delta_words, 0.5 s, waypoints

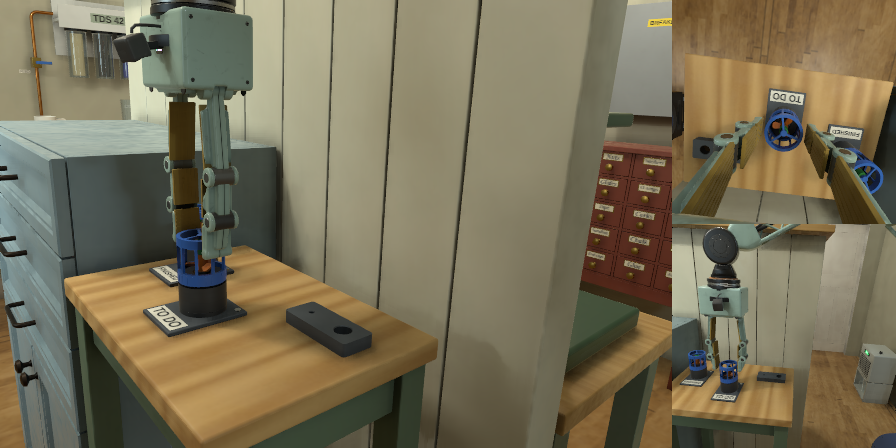R -157 168 591, 0 100 0, -64 0 77, 69. Camera 276, 1 25 97, 100 -4 0

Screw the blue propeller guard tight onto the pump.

R up 1 near 1 ccw 48 close 1
